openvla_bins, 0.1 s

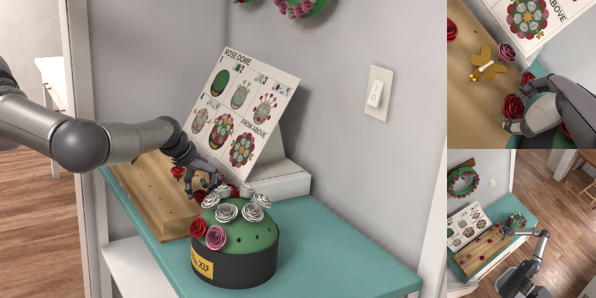R -53 106 1250, -3 92 38, 89 -14 42, 38, tips 13 12 105, 20 62 105, 5 62 106, -8 34 55. Base. Camera 1503, 3 -92 -39

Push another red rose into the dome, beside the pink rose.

128 124 126 128 128 128 68 129 130 128 128 127 128 128 127 128 128 128 128 128 128 128
